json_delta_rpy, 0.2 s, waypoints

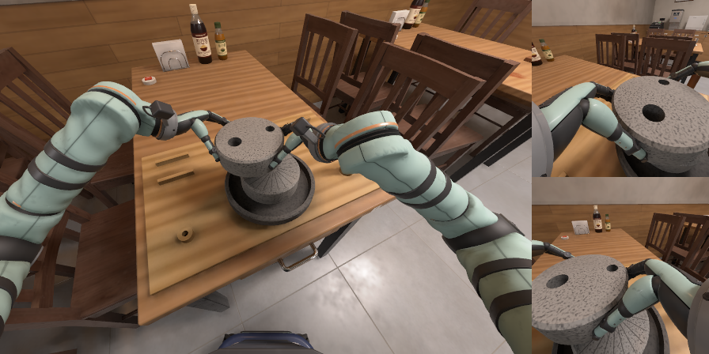R 572 -22 162, 15 69 -71, 98 -20 1, 81, tips 12 -16 101, 18 93 103, 4 89 105. L 594 93 161, -13 -69 -72, -98 18 0, 81, tips 12 15 102, 18 -94 102, 3 -89 105. Base. Head 0 31. Camera 267 0 441, 62 0 -78, 0 -100 0

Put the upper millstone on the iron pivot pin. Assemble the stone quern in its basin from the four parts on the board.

{"right": {"position": {"x": -9.5, "y": -20.0, "z": 2.3}, "rotation": {"roll": 0.5, "pitch": 0.6, "yaw": -1.5}, "grip": 0.99, "thumb": {"thumb_x": 21.9, "thumb_y": 31.5, "thumb_z": 5.2}, "index": {"index_x": 4.1, "index_y": -31.7, "index_z": 5.9}, "middle": {"middle_x": -0.5, "middle_y": 0.5, "middle_z": 0.2}}, "left": {"position": {"x": -9.2, "y": -36.9, "z": 3.4}, "rotation": {"roll": -0.5, "pitch": 0.0, "yaw": -2.5}, "grip": 0.98, "thumb": {"thumb_x": 20.0, "thumb_y": -30.0, "thumb_z": 5.0}, "index": {"index_x": 5.7, "index_y": 23.5, "index_z": 6.1}, "middle": {"middle_x": 0.0, "middle_y": 2.0, "middle_z": 1.0}}, "base": {"forward": 0.0, "left": 0.1, "turn_left": 0.0}}
